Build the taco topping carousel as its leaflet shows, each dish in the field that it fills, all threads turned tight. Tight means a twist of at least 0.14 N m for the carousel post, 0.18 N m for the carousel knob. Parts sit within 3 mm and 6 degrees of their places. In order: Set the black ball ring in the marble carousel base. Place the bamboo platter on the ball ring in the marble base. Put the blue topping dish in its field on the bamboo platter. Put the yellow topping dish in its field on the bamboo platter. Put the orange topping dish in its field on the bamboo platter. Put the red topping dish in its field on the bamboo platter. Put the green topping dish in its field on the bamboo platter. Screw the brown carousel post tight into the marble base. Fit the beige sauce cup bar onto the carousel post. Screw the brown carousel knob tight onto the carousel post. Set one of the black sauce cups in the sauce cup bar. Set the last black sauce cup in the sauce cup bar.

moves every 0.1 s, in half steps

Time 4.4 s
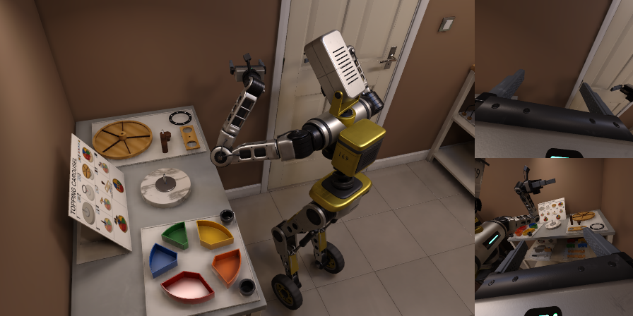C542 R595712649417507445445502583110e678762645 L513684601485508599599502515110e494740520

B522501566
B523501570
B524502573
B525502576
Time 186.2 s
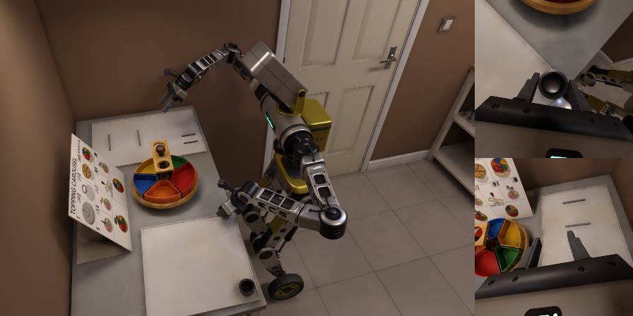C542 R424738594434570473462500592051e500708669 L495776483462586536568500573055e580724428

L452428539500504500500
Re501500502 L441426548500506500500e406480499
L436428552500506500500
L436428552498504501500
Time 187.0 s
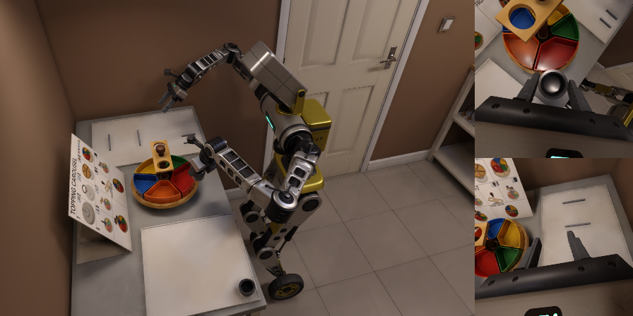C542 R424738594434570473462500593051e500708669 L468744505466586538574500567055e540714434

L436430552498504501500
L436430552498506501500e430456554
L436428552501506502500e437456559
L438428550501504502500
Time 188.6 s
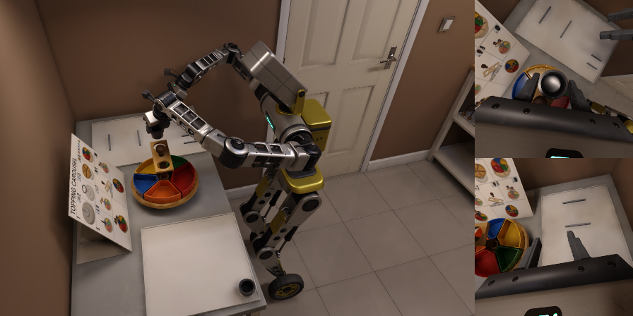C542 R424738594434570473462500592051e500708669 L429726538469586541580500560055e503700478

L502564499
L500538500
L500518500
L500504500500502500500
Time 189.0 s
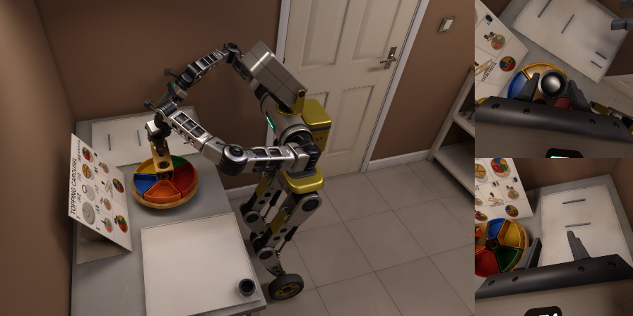C542 R424738594434570473462500592051e500708669 L429733538469586541580500559055e503705475

hold
hold
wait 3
L500508500502500499500
L501514502
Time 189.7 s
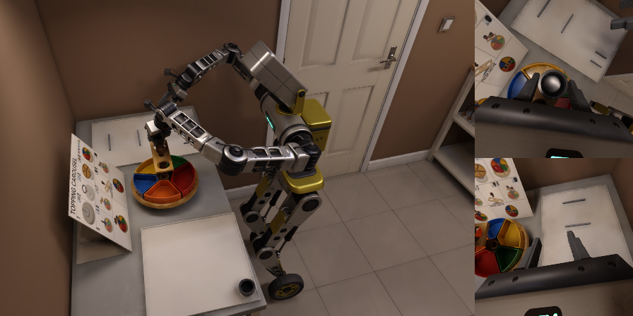C542 R424738594434570473462500592051e500708669 L429734538470586542581500559055e503705475

L503520500
L502522499
L500526500
L500528500
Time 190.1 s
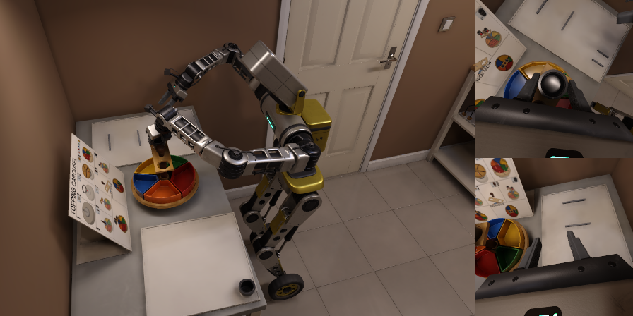C542 R424738594434570473462500592051e500708669 L429739538470586542581499559055e503708473

L500524500
L500516500
L500508500
hold
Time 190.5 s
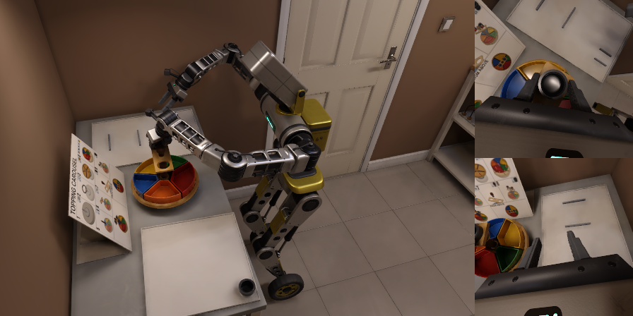C542 R424738594434570473462500592051e500708669 L429743538470585542581499559055e502710473

hold
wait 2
L500500500500500500510
L500500500500500500509
hold
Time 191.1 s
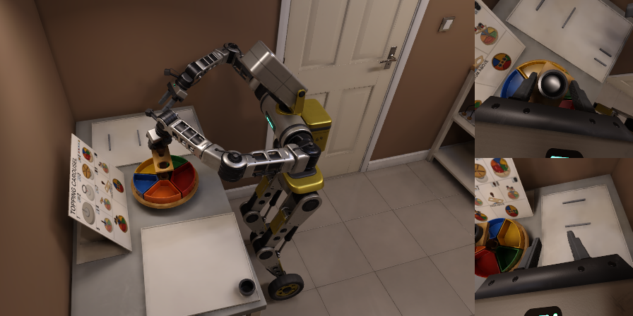C542 R424738594434570473462500592051e500708669 L429743538470585542581499559064e502710473

hold
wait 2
L500488500
L502470499500498500500
L504444495500490500500
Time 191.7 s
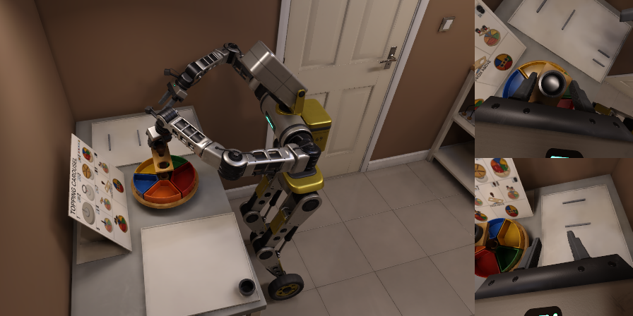C542 R424738594434570473462500592051e500708669 L429738538469585542580499560064e503708473

L506426485500482500500
L518432468501474502500
L531450448501470502503e538460451
L540476434501466502500
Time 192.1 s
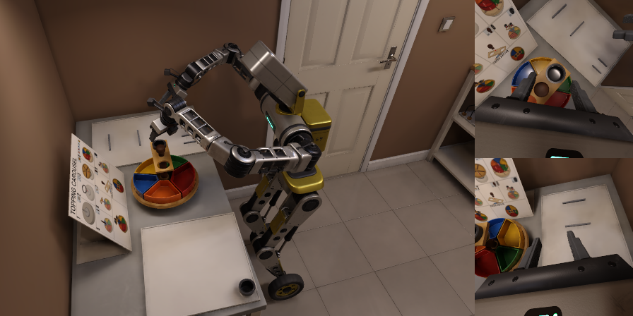C542 R424738594434570473462500592051e500708669 L434725529460585535566500575067e508699467

L547498426501464502500
L552516420502464499500
L554528416502466499500
L555534414500466500500
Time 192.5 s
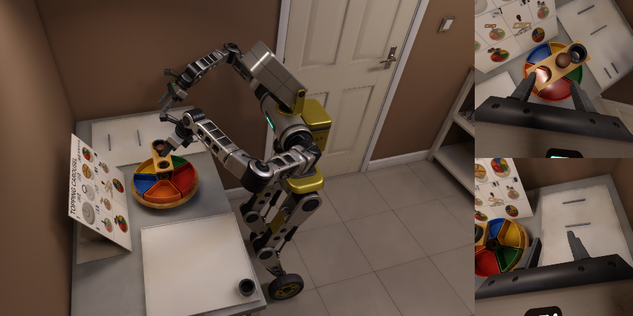C542 R424738594434570473462500592051e500708669 L446729511451584524543499590067e521699451

L557538413500466500503
L557538413500466500500
L557538413500466500500
L557538413500466500500
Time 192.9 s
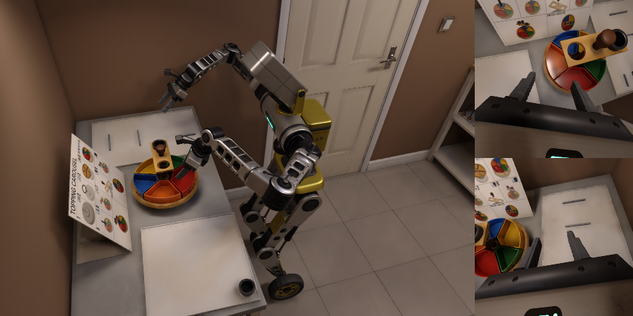C542 R424738594434570473462500592051e500708669 L459738491446584510517499599070e537703438

L557538413500466500500e578522460
L557538413500466500500
L560536414500466500500
L560538414500464500500
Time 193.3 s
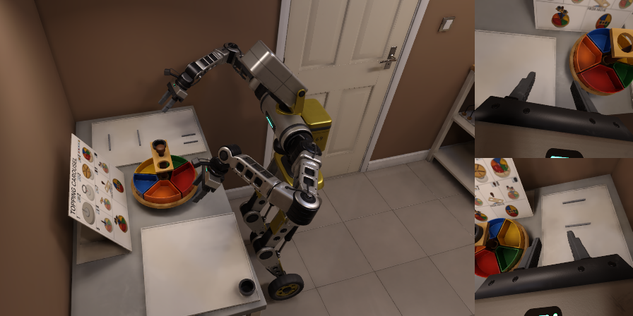C542 R424738594434570473462500592051e500708669 L472746472445583496490499600070e555710430

L558538412500464500503
L558538412497466500500
L560538414497466500500
L560538414500466500500
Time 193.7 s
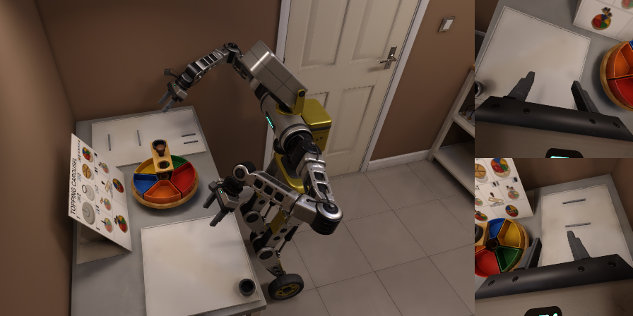C542 R424738594434570473462500592051e500708669 L485754452448583480464499593073e573718427

L560536414500468500500
L560536414498468501500
L560538414498468501500
L561538415500470500500e568528523
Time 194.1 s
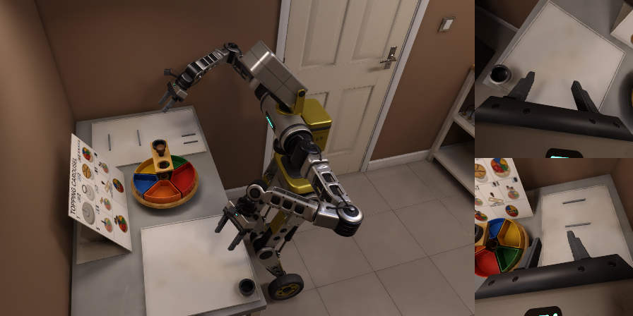C542 R424738594434570473462500592051e500708669 L498763433453582468443499582073e591724430

L561538415500470500503e564528524
L560536414498470501500e557518524
L559538416497472500500e548512523
L554538426499476498500e539512521
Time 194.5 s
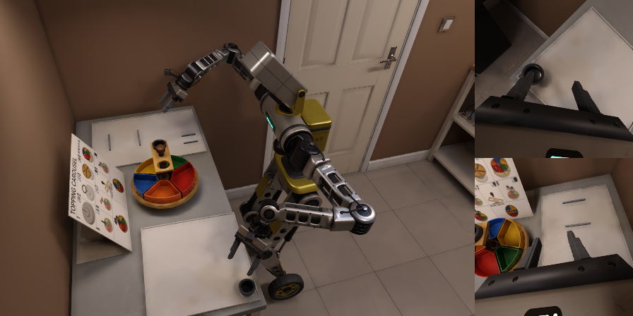C542 R424738594434570473462500592051e500709669 L512772414461582458426500568076e604728436

R500500500 L544534436500482500500
L529526455500490500500
L516522475
hold
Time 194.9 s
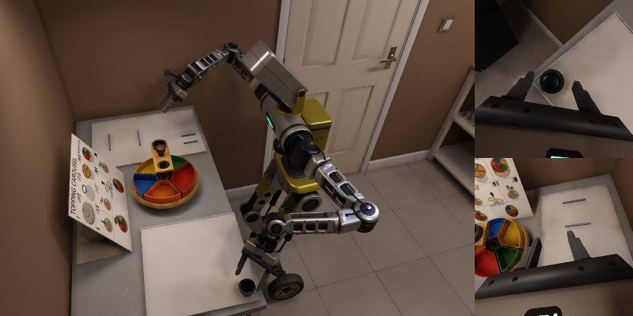C542 R424738594434570473462500592051e500708669 L517777406464582456422500563076e609729438

L502502499
hold
L500500500
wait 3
L496514498498500501500
L492530496
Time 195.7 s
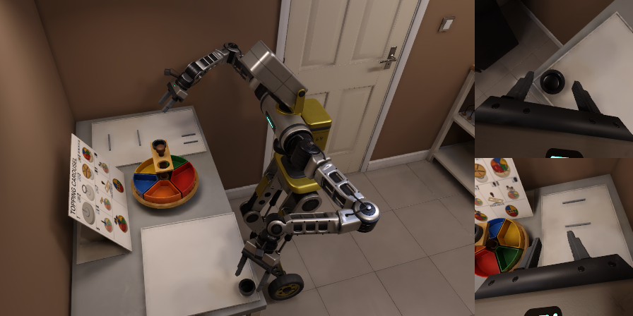C542 R424738594434570473462500592051e500708669 L517778406464582455422500563076e609729438

L492534493
L495530494
L499516498
L500504500
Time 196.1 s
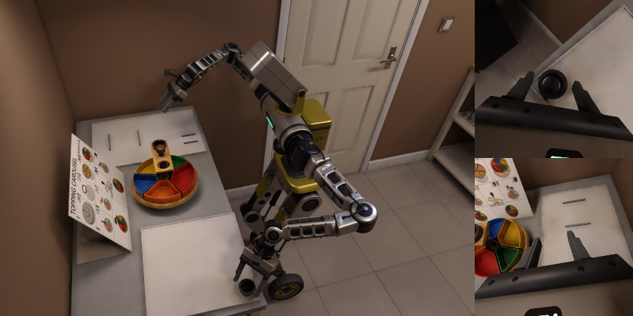C542 R424738594434570473462500592051e500708669 L516784405464582455422500563076e607728437

hold
L500500500500500500460
L500500500500500500460
L500500500500500500460
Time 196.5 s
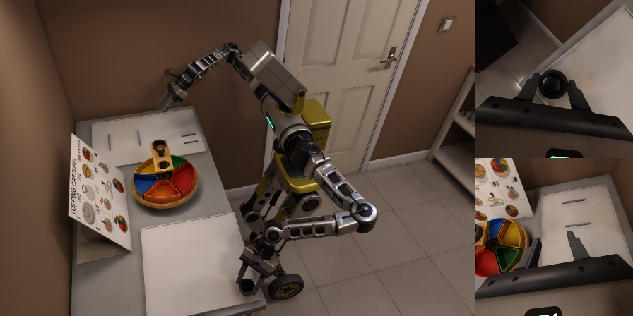C542 R424738594434570473462500592051e500708669 L516784405464582455422500563055e607728437

L500500500500500500490
L500500500500500500490
L500500500500500500490
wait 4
L500488500500502500500
L496474505
L481458522500504500500
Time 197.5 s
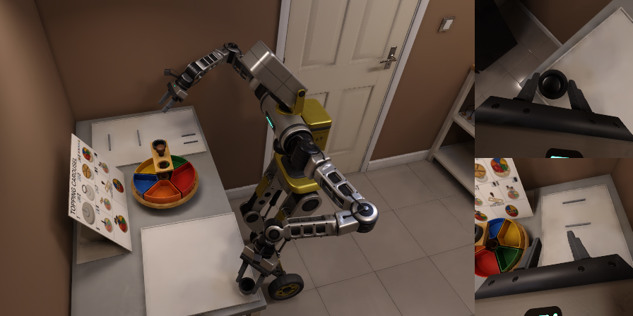C542 R424738594434570473462500592051e500708669 L516782405463582455423500563055e607728437

L465448542500510500500e479502489
L451448561500522500500e471498485
L441450574500532500500e461494482
L438452580500536500500
